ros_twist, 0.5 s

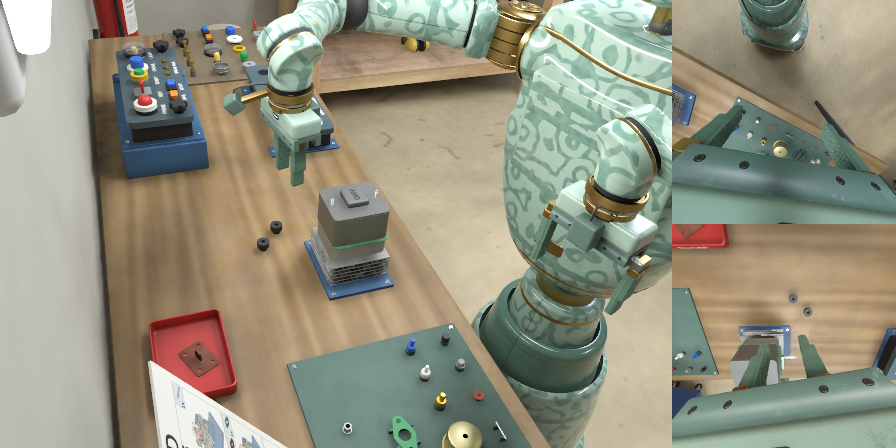R 526 -281 189, -1 0 -100, -9 -100 0, 40. L 340 138 198, 0 -1 -100, 0 100 -1, 110. Base. Camera 958 368 740, -49 -59 -65, -80 59 6

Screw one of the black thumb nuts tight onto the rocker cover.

right_twist: {linear: {x: 0.051, y: -0.057, z: -0.182}, angular: {x: 0.00, y: -0.01, z: 0.35}}
right_gripper: {position: 0.038}
left_twist: {linear: {x: 0.000, y: 0.000, z: 0.000}, angular: {x: 0.00, y: 0.00, z: 0.00}}
left_gripper: {position: 0.110}
cmd_vel: {linear: {x: 0.000, y: 0.000}, angular: {z: 0.000}}
